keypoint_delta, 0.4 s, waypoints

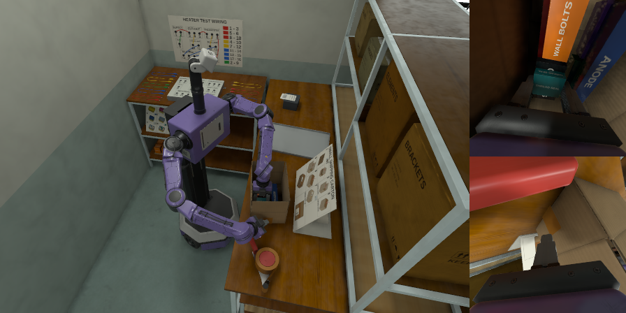R 138 1194 691, 57 59 57, -54 -25 80, 0. L 126 1194 819, -1 98 -21, 100 0 -6, 53. Base. Camera 1276, -1 72 69, 100 1 0

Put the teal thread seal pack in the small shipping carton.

R500500500 L500500500510500499490500500
